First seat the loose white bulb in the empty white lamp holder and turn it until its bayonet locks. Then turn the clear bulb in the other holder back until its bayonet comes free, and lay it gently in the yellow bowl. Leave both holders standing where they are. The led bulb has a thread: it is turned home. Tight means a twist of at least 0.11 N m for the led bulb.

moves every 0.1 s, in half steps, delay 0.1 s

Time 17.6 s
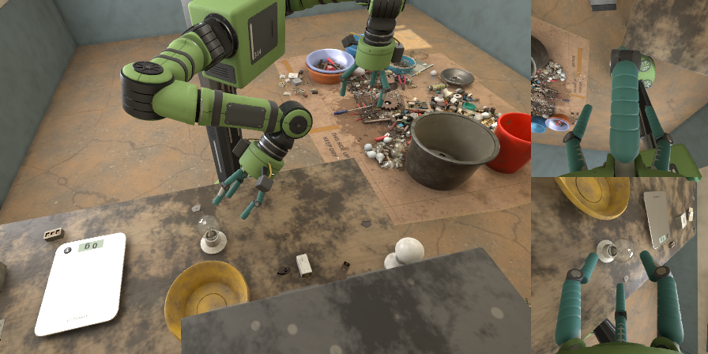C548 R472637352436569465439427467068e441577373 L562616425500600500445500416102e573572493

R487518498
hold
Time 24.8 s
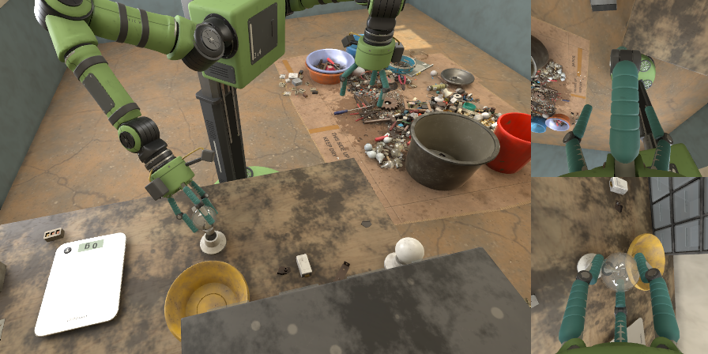C548 R459639344553570452541429442052e403547411 L561616425500600500445500416102e573571493

R508486454564564465500e654422433
R507490446572576461500
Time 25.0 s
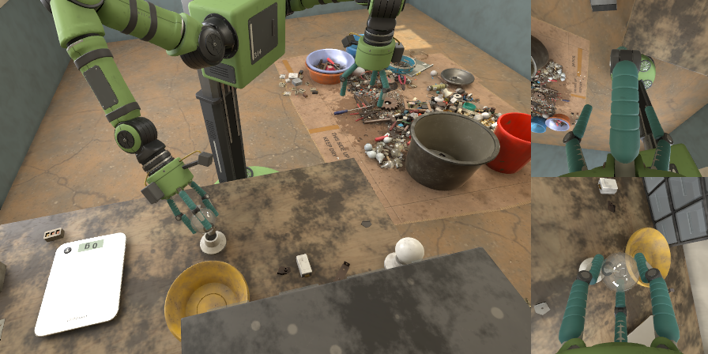C548 R460638341552572455524437426052e415540405 L562616425500600500445500416102e573572493

R507496439578584460500
R506500433582592460500
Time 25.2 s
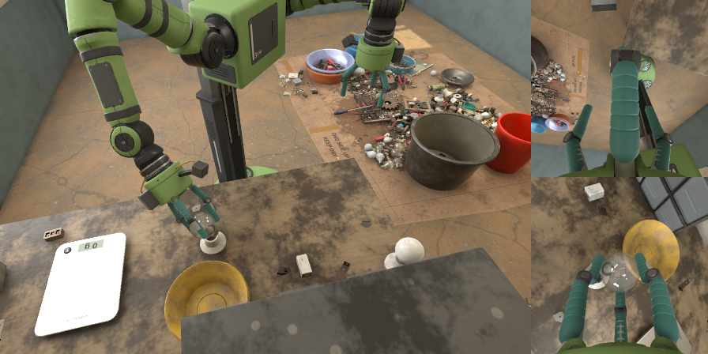C548 R460637336551576459500452412052e428536400 L562616425500600500445500416102e573572493

R507504429583598463500
R508506427583602466500
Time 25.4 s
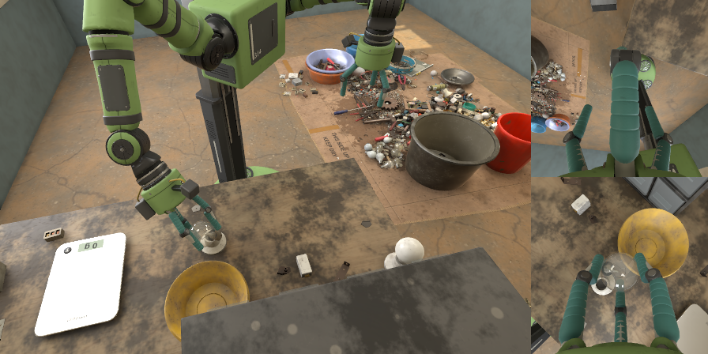C548 R461637329549580465466480408052e440537394 L562616425500600500445500416102e573572493

R506510426582606468500
R506512426581608472500
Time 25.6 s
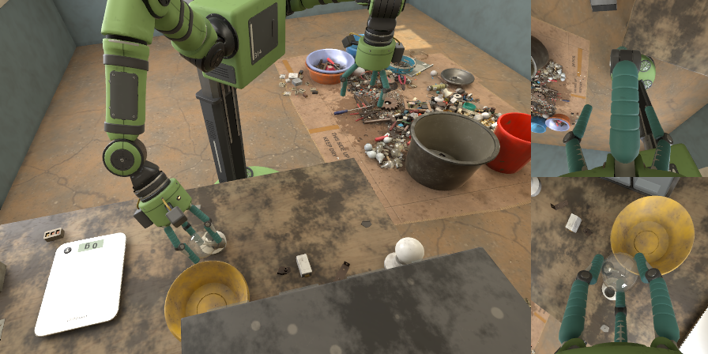C548 R461637325547582469447498415052e451540389 L562616425500600500445500416102e573572493

R505514427580610474500
R504518429578612477500
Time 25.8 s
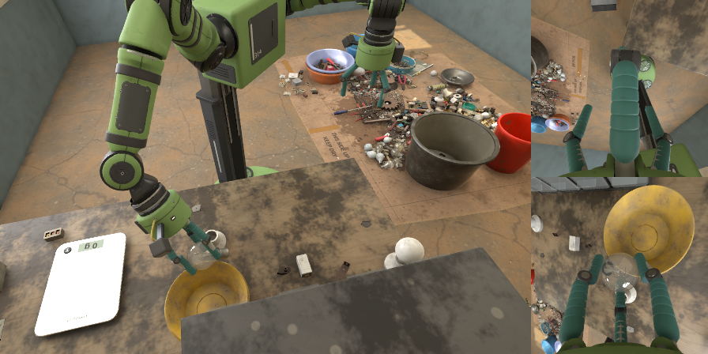C548 R462638319545586474426519436052e458546384 L562616425500600500445500416102e573572493

R505522435574612482500
R503524444566604486500e513580458
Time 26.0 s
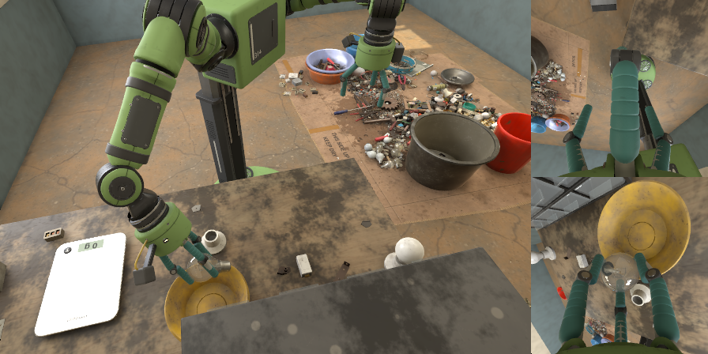C548 R462640313543588479412534466052e462553380 L562616425500600500445500416102e573572493

R504524454559594490500e487566466
R502524467547578492500e470548476
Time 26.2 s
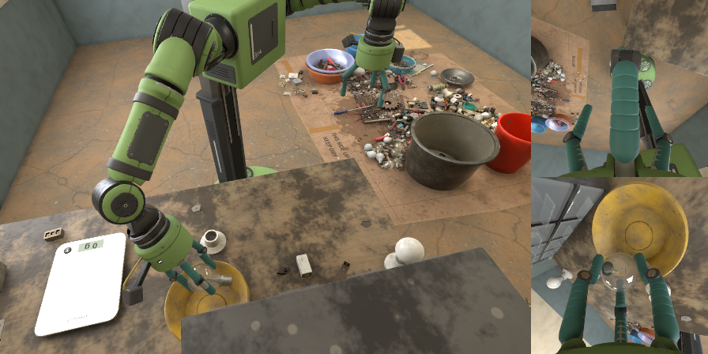C548 R462642309540590485409541503052e462559377 L562616425500600500445500416102e573572493

R500520480536562494500e476536483
R498514489522540496500e486522492
